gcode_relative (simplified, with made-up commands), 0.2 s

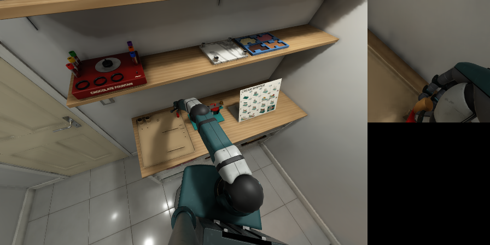R 687 367 51, 0 0 -100, 87 49 0, 11, tips 15 34 124, 25 62 125, 4 57 124. Base. Head 10 58. Camera 8 185 963, 52 9 -85, 17 -99 0

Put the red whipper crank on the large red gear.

G91 G1 X0.4 Y0.1 Z5.8 A0.0 B0.0 C0.0 S0.0
